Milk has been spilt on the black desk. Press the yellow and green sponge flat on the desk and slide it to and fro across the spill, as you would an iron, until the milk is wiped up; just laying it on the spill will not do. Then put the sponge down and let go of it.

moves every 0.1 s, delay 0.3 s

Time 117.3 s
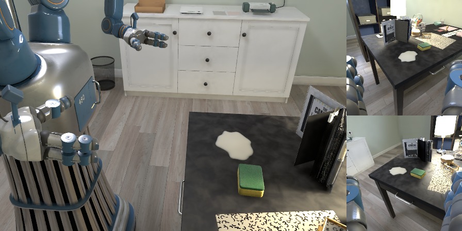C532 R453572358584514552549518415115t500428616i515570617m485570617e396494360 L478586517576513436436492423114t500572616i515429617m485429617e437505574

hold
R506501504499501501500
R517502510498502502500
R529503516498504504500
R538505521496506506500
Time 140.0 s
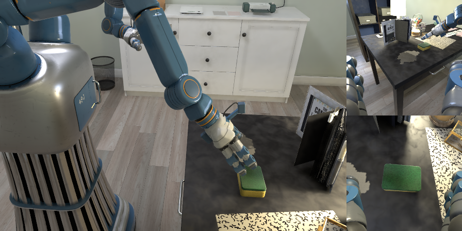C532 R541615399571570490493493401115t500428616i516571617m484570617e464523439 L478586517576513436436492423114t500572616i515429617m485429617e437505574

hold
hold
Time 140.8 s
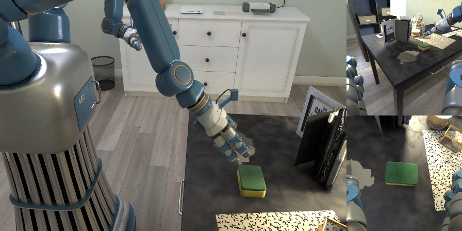C532 R537609399570570490493493401115t500428616i516571617m484570617e461513440 L478586517576513436436492423114t500572616i515429617m485429617e437505574

hold
hold
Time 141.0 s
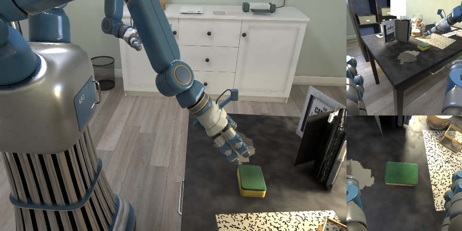C532 R537609399570570490493493401115t500428616i516571617m484570617e461513440 L478586517576513436436492423114t500572616i515429617m485429617e437505574

hold
hold
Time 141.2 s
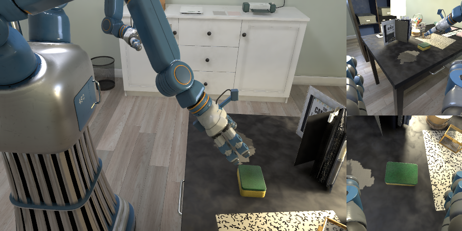C532 R537609399570570490493493401115t500428616i516571617m484570617e461513440 L478586517576513436436492423114t500572616i515429617m485429617e437505574

hold
hold
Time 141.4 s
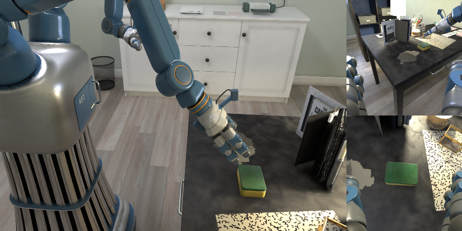C532 R537609399570570490493493401115t500428616i516571617m484570617e461513440 L478586517576513436436492423114t500572616i515429617m485429617e437505574

hold
hold
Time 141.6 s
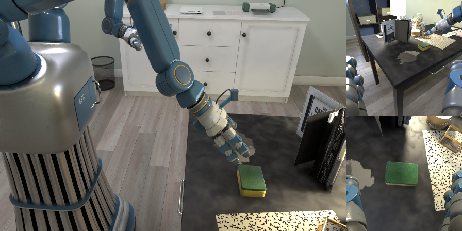C532 R537609399570570490493493401115t500428616i516571617m484570617e461513440 L478586517576513436436492423114t500572616i515429617m485429617e437505574

hold
hold
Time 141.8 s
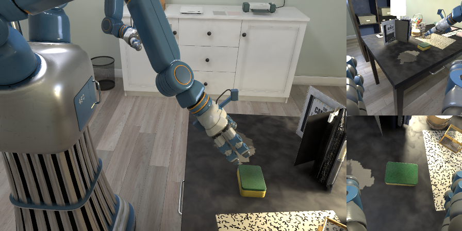C532 R537609399570570490493493401115t500428616i516571617m484570617e461513440 L478586517576513436436492423114t500572616i515429617m485429617e437505574

done
